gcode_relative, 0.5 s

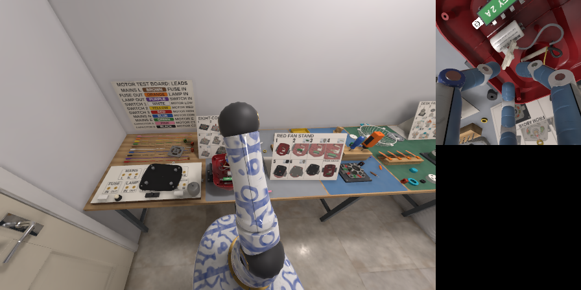R 498 -102 944, 1 0 -100, 98 21 1, 23, tips 0 -20 147, 17 10 146, -17 10 147. Base. Head -15 45. Camera 18 130 1613, 68 -18 -71, -26 -97 0

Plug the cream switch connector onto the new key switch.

G91 G1 X2.9 Y1.0 Z-5.6 A0.9 B4.5 C2.6 S23.7
